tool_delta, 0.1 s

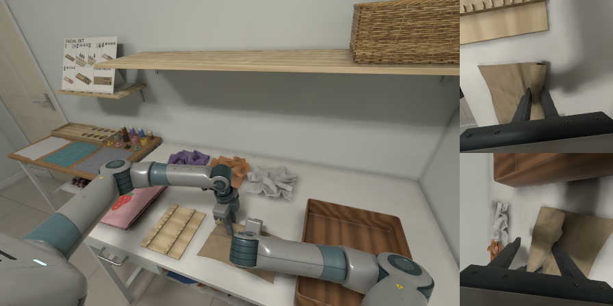R 50 681 494, 18 71 68, -27 70 -67, 83. L -39 714 547, 8 100 -3, 37 0 93, 23. Base. Camera 1533, -4 54 84, 100 7 0

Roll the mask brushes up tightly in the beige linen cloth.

R500502503477500502502 L500500501500500500497 B500500500
